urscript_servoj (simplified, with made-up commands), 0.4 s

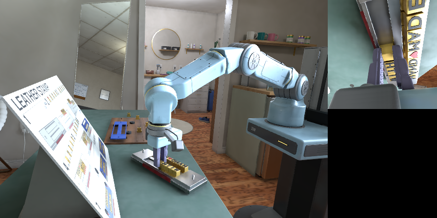R joints -22 70 -7 47 -14 75 56, 717 234 35, -1 -1 -100, -87 -50 1, 15. Torso joints 526. Base. Camera 843 770 312, -24 -95 -21, -97 24 4
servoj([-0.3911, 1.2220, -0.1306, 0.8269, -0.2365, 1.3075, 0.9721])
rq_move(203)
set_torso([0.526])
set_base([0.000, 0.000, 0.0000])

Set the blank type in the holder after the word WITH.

servoj([-0.3954, 1.2206, -0.1300, 0.8328, -0.2336, 1.3004, 0.9783])
rq_move(255)
set_base([0.000, 0.000, 0.0002])
